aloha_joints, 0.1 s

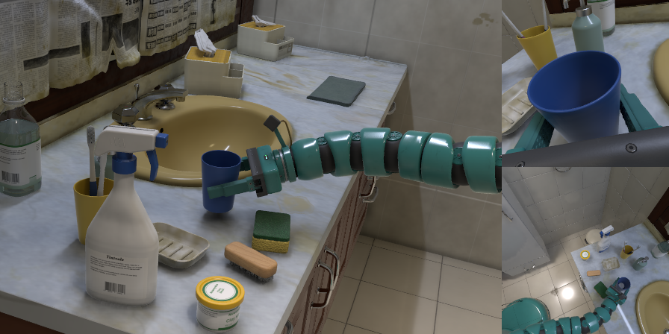R joints 105 12 -25 7 35 -14 94, 597 -745 72, 89 -33 -31, -33 -94 4, 67. Torso joints 715. Camera 1041 210 573, -44 -80 -40, -89 43 10
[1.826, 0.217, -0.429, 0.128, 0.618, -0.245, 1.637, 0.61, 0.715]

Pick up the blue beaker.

[1.825, 0.192, -0.468, 0.168, 0.377, -0.285, 1.662, 0.56, 0.715]
